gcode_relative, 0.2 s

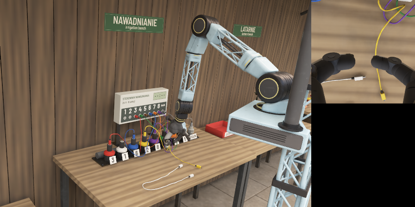R 629 -121 122, 26 -12 -96, -24 -97 5, 26, tips 0 -25 158, 30 125 156, 0 24 160, -30 125 157. Camera -219 1374 868, 53 -80 -28, -82 -57 8

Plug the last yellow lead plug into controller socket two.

G91 G1 X-42.1 Y-10.2 Z-12.1 A2.6 B11.7 C4.2 S25.4
